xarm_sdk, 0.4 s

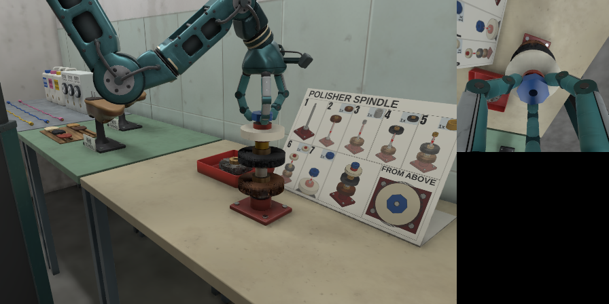R 489 131 238, 0 0 -100, -84 -54 0, 40, tips 0 -27 152, 25 14 152, -25 14 152. Base. Camera 433 -603 389, -3 95 -31, 100 3 -1
arm.set_servo_cartesian([488.6, 131.0, 237.8, -179.9, 0.0, -57.1])
arm.set_gripper_position(230)
arm.move_thumb(0.0, -27.5, 151.6)
arm.move_index(24.7, 14.3, 151.5)
arm.move_middle(-25.0, 14.4, 152.2)
base.move(0.0, 0.0, 0.0)

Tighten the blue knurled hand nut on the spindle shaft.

arm.set_servo_cartesian([488.3, 130.4, 238.8, -179.8, -0.1, -58.1])
arm.set_gripper_position(212)
arm.move_thumb(0.0, -28.8, 151.8)
arm.move_index(25.3, 14.3, 152.2)
arm.move_middle(-25.6, 14.5, 152.8)
base.move(0.1, 0.0, 0.0)
